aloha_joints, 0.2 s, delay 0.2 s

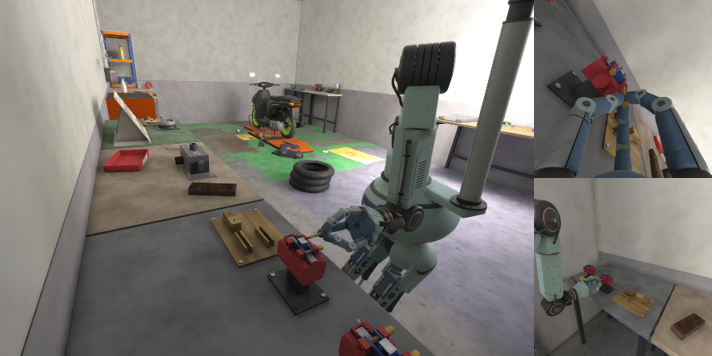R joints -50 48 133 35 -100 58, 418 323 107, 97 26 3, 21 -84 51, 4, tips 0 -7 145, 10 6 145, -10 6 146. Torso joints 285. Base. Camera 658 754 428, -21 -90 -38, -98 21 4
[-0.876, 0.843, 2.316, 0.616, -1.739, 1.018, 0.03, 0.000, -0.007, 0.145, 0.010, 0.006, 0.145, -0.010, 0.006, 0.146, 0.285, 0.000, 0.000, 0.000]

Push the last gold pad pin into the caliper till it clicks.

[-0.865, 0.844, 2.294, 0.603, -1.725, 1.013, 0.23, 0.000, 0.017, 0.128, -0.025, -0.012, 0.113, 0.026, -0.013, 0.113, 0.285, 0.000, 0.000, 0.000]
